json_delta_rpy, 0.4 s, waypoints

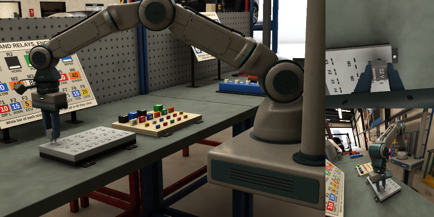R 632 336 928, 0 0 -100, 100 -2 0, 27. Base. Camera -342 1062 1247, 59 -78 -22, -80 -60 -4

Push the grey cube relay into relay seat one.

{"arm": {"position": {"x": -0.8, "y": 0.8, "z": -11.6}, "grip": 0.16}}
